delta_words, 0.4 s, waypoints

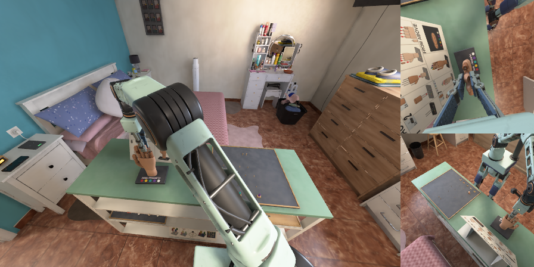R -272 474 466, -1 100 0, -2 0 -100, 17. Base. Camera 1544, 0 64 76, 100 0 0

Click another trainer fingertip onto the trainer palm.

R down 12 tipaway 0 close 17 B500500500
